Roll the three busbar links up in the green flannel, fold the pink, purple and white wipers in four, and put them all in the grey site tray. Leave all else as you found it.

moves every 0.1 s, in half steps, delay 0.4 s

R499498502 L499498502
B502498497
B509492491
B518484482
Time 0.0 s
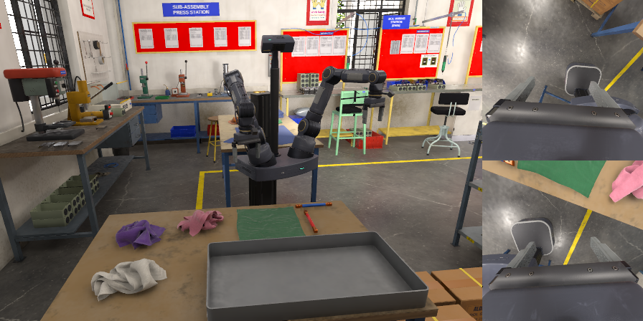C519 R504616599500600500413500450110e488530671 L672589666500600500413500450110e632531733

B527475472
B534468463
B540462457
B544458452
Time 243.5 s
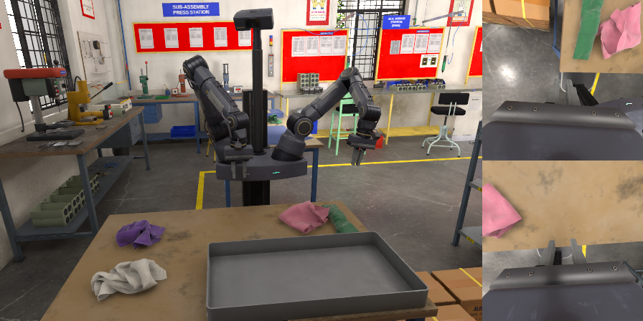C519 R496618547500600500401500489031e452512591 L624618579482598498402482490012e635530652

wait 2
L490502494500496498500
L482506484500492498505
L469514466500488498500
L460520452498484499500
L447526441498480499500e519516436
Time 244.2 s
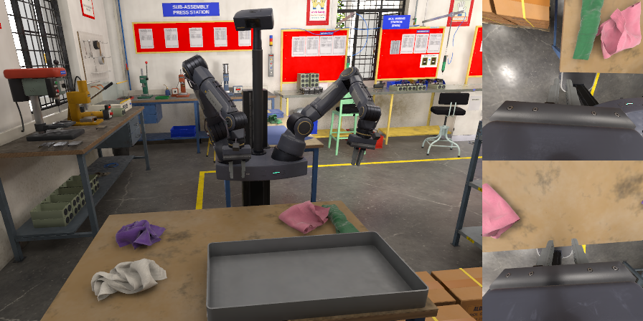C519 R494618547500600501401500489035e451511592 L624618579482598498402482490012e635530652

L439530435498476499507e518522423
L435532429499474496500e513524410
L432536424499472496500e507526402
L435536429497472497500e501528403
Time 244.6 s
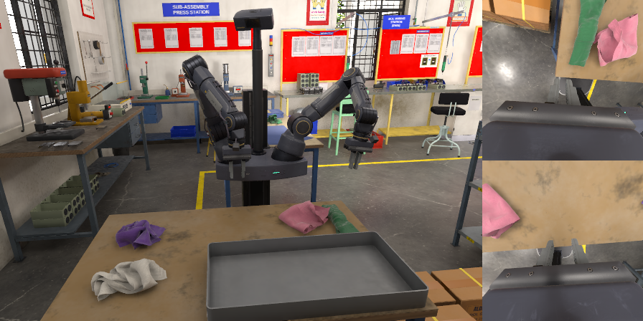C519 R494618547500600501401500489035e452512592 L619621573484599497403483482015e636531645

L437536435498474499504
L443536442498476499500
L449536451500480498500
L452538456501482498500
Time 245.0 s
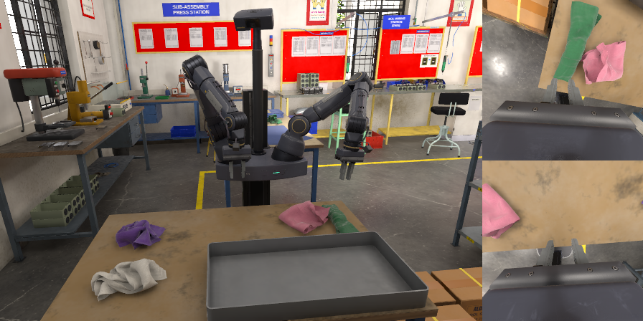C519 R494618547500600500401500489035e452512592 L608627560486599494407485467022e639536627

L453542458501482498500
L453546460503482497500e480540427
L454546462503484497500
L459544467504486499500
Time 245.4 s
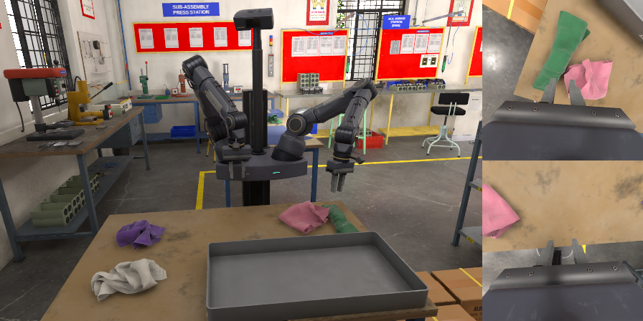C519 R494618547500600500401500489035e452511592 L594636546489599491415486450026e637541610

L464540472504488499500
L474530479502490500500
L483518488502494500500
L493508496500496500500
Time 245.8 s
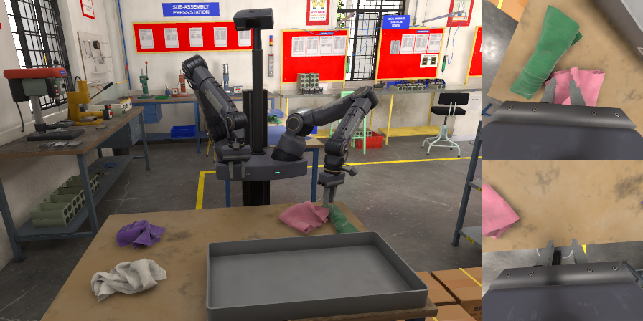C519 R494618547500600500401500489035e451511592 L585646537492599492421489439026e632549594

hold
hold
hold
hold
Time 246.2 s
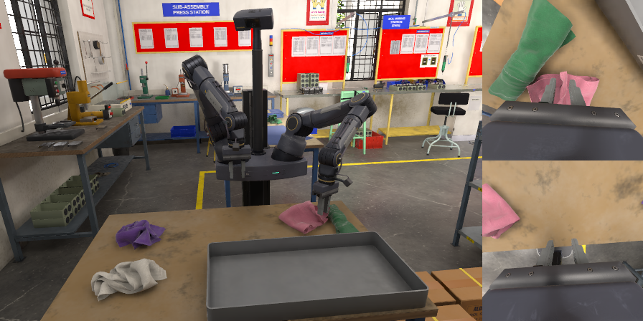C519 R494618547500600501401500489035e451511592 L579653532493600494426491434026e628554585

hold
L500498502
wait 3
L499508502501500498500
L498520500503500495500
L496532501506500492500
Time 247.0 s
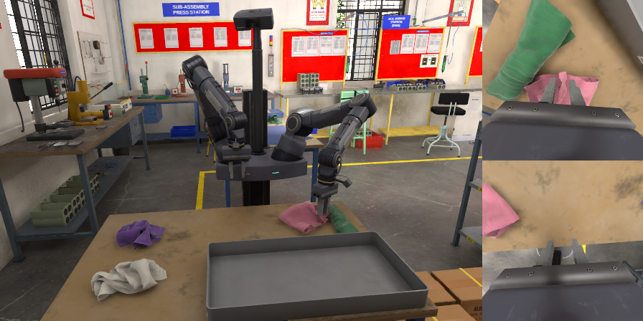C519 R494618547500600501401500489035e451511592 L579653532493600494426491433026e628554585

L496538501506500492500e485530471
L494536501506500492500e488530474
L496528501
L497514503501500498500
L499504502
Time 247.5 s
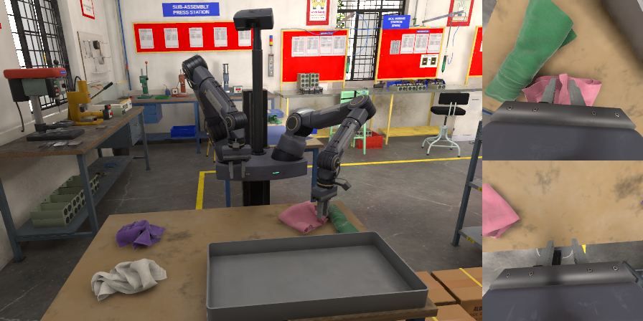C519 R494618547500600501401500489035e451511592 L579656532495600496426494433026e626556582

hold
hold
L500498502500500500474
hold
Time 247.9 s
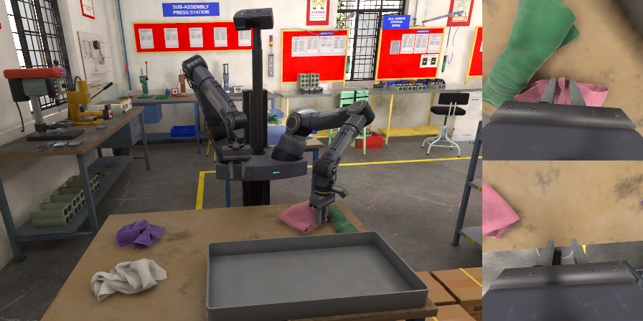C519 R494618547500600501401500489035e452511592 L578663532500600500426499433026e624561578

hold
hold
hold
hold
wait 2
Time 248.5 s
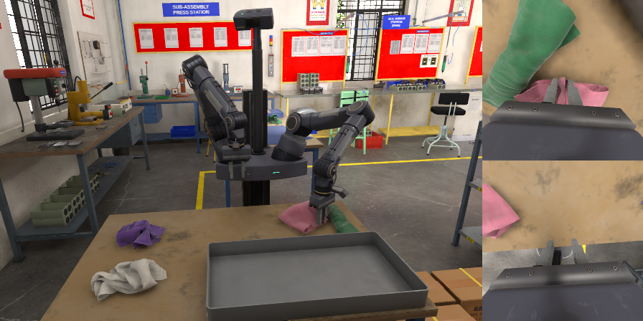C519 R494618547500600501401500489035e451511592 L578663532500600500426500433012e624561578

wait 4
L500494502497500503500
L503490503494500508500
L506484507487502513500
L506480509482502519500
L508478508479502522500
L511480510479502524500
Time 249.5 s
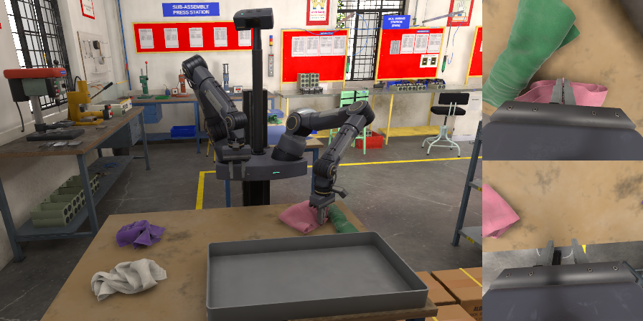C519 R494618547500600501401500489035e451511592 L578663532500600500426500433002e624560579

L511486510479502524500
L511492512481502523500
L513496513481504525500
L516496517479504526500e555544575
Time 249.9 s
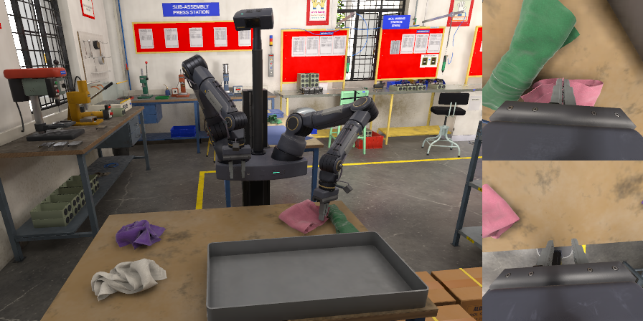C519 R494618547500600501401500489035e451511592 L580659533487598488426483435002e632558587

L517498519478504526500e555554581
L517498519479504526500
L516498517481504525500
L516498515482504521500
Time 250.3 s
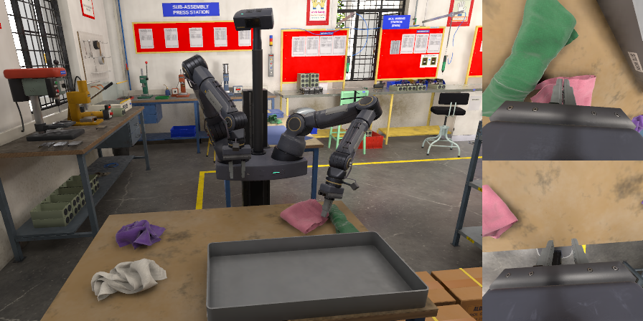C519 R494618547500600501401500489035e451511592 L582657535471592475430462440002e641559599

L511498512485502516500
L508498508490502511500
hold
hold
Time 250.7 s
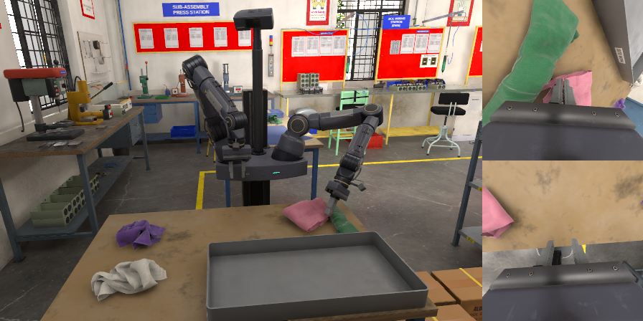C519 R494618547500600501401500489035e451511592 L586657538454581464437442449002e651571616

hold
hold
L499500502498500500510
L499502502498500500506
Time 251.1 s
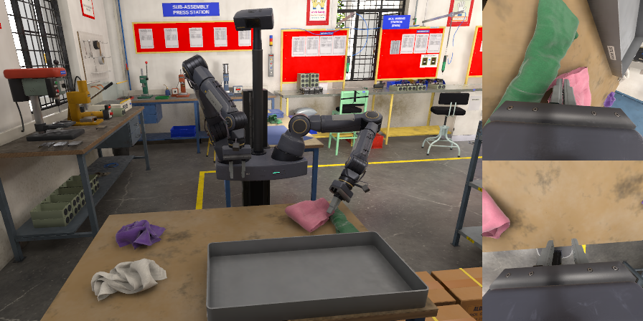C519 R494618547500600501401500489035e451511592 L588657540447574459441433454002e654580625

L499504502
L498504500500500500512
hold
hold
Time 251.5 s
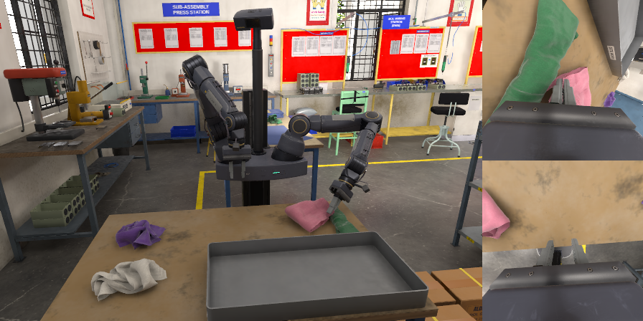C519 R494618547500600501401500489035e452511592 L588657540447574459441433455002e654580625

hold
hold
hold
hold
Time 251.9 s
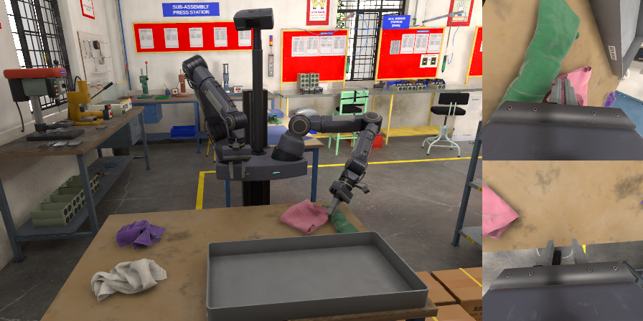C519 R494618547500600501401500489035e451511592 L588658540447574459441433455006e654581625

L501496504
L506494507
L515490513
L523486517
L526478522
L529468526501502498500
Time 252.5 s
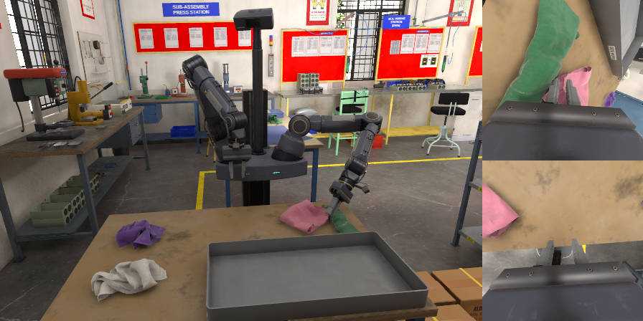C519 R494618547500600501401500489035e451511592 L588658540447574459441433455014e654581626

L535452533502504493500e501462545
L538436538503506487500e494442545
L537430542504508483500e490432544
L531432544505510480506
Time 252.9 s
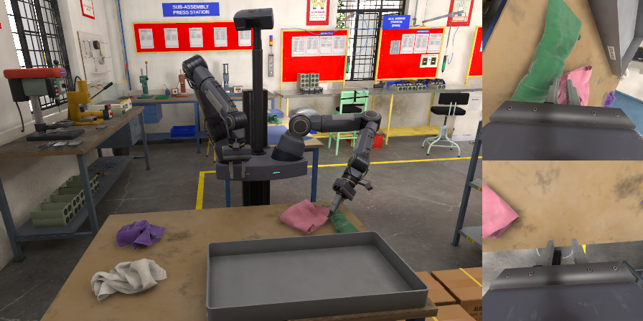C519 R494618547500600501401500489035e451511592 L592656542447574459441433454014e655580631

L527436545507514478500
L524442548508518473511
L520444549509522471500
L515450546509522471505e473434515
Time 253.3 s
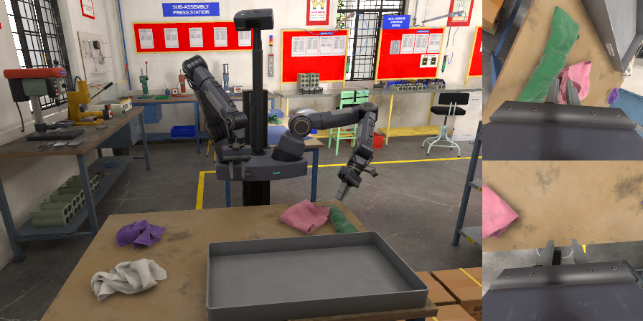C519 R494618547500600501401500489035e451512592 L600644550452579462435439455014e654569641

L511462536509516477500
L509474527506512484500
L504486516504506491500
hold
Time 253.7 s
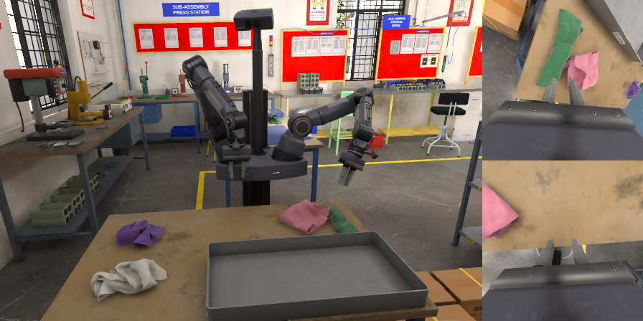C519 R494618547500600501401500489035e451512592 L606631559464589472420455462025e649552646

hold
hold
B500498500
B500491500
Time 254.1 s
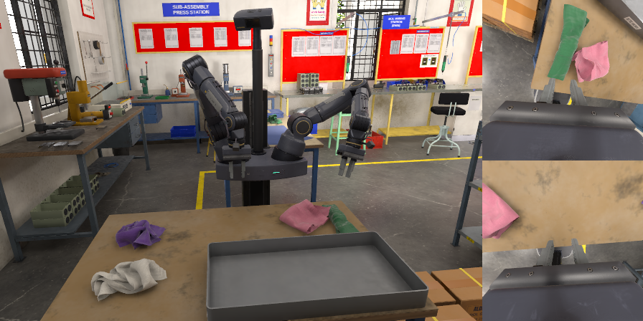C519 R494618547500600501401500489035e452511592 L608626565473594479411467467030e645544648

L498498500 B500480500
B500469501
B500460501
B500451500
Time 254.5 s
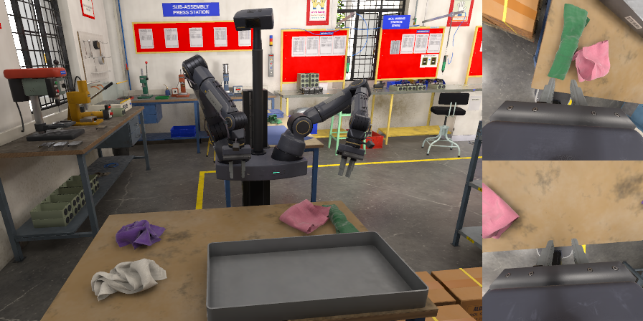C519 R494618547500600501401500489035e451511592 L608626565473594479411467467030e645544648

B501444500
B501437500
B500433501
B500429501
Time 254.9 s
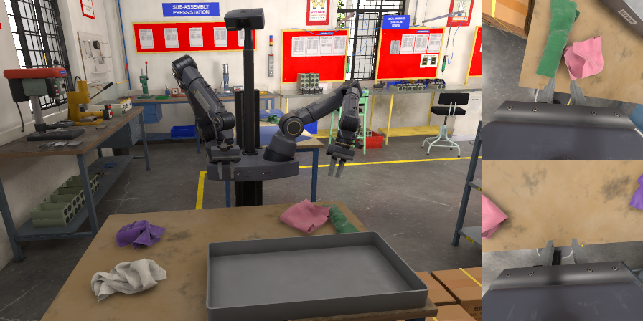C519 R481618546500600501401500489035e440511591 L594626564473594479411467467030e633544647

B500428501
B501427500
B500429500
B500433500
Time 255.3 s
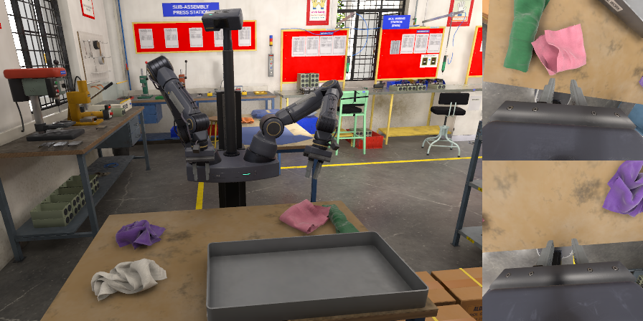C519 R455618543500600501401500489035e415511588 L569626561473594479411467467030e609544644

B500440500
B501445501
B501454501
B500463500
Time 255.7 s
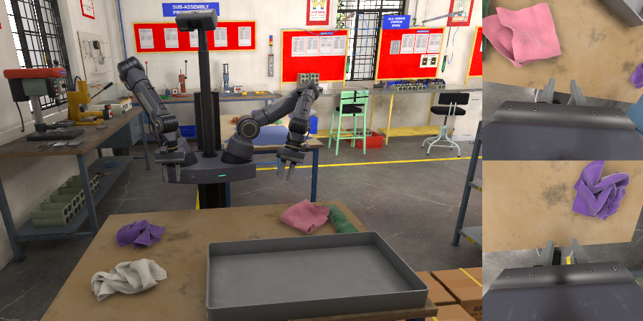C519 R429618540500600501401500489035e386511584 L543626558473594479411467467030e579544641

B500473500
B500484500
hold
hold
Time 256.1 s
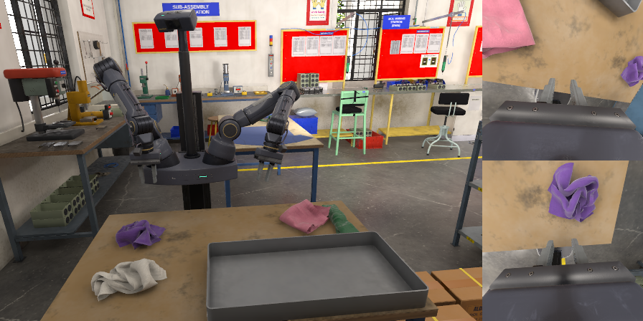C519 R404618537500600501401500489035e364511582 L518626555474594479411468467030e557544639

hold
hold
hold
R496498501500502500500 L492498500
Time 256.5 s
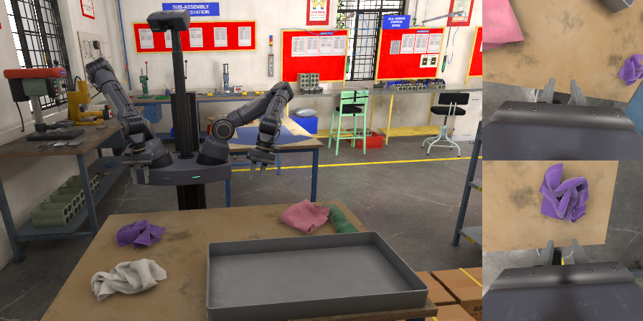C519 R399618537500600501401500489035e356511581 L512626555474594479411468467030e549544638

R494498501502506500500 L487500497
R490496500504512499500 L476502494501500498500
R484496500506516499500 L465504490503498497500
R479496497505520497500 L453504485505498497500
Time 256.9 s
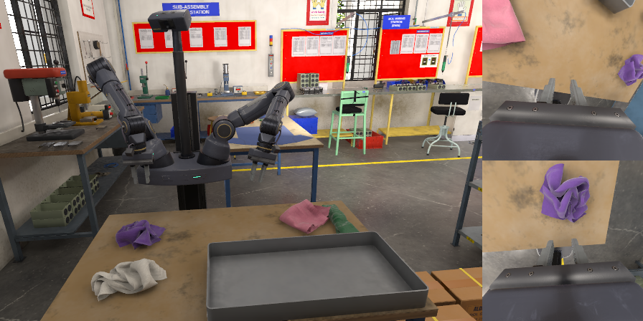C519 R399618537500600501401500489035e356511581 L513626555473594479411467467030e549544638

R476496495507526496500 L446506482505498497500
R474494496510530498500 L438508480507498494500e493492430
R472492496512532497500 L431508478507496494500e491496422
R470492497512534497500 L426508475507496494500e487500415
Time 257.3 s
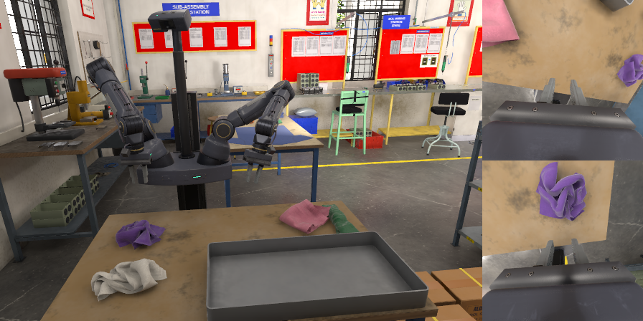C519 R397618536501600504400501498035e356511581 L507627553475595480411469466030e549542634

R468492497513536495500 L422510476507498494500
R468492495513536495500 L422512474507498494500
R468492495513536495500 L422512474507496496500
R468492495514536497500 L420512474507496496500e467514405
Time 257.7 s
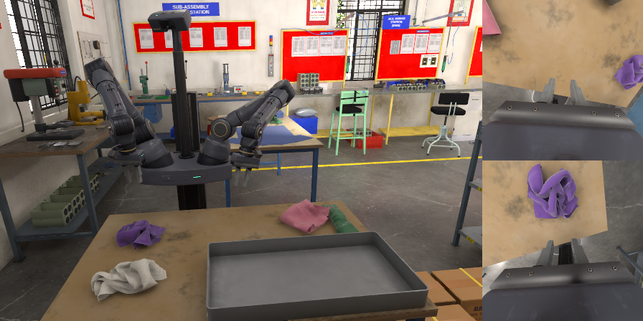C519 R392616535504599510402502519035e354512582 L495628548478596484411474462030e547541620

R470492497513534495500 L422512476505498495497e464518410
R472492496513532495500 L424512477505498495497e458518413
R474492496513530495500 L429512478505498495497e454518423
R476492495513528493500 L434514481505498495500e454518429
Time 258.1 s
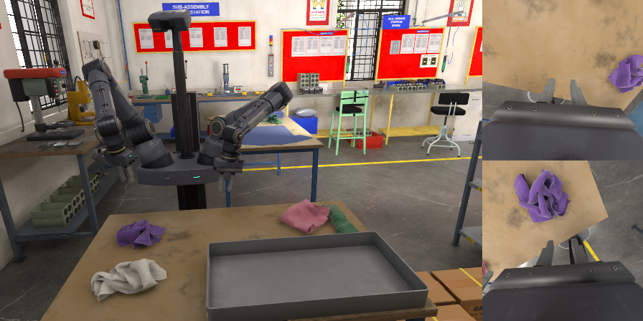C519 R386615534512598517410503544035e351512582 L479631542482598489411479459030e542541600

R479494497511526493500 L441514486503498495500e454518439
R481494498510522491500 L445514487501498496500
R483494498510520491500 L448514488501498496500
R483492498510520489500 L446516488503498495500
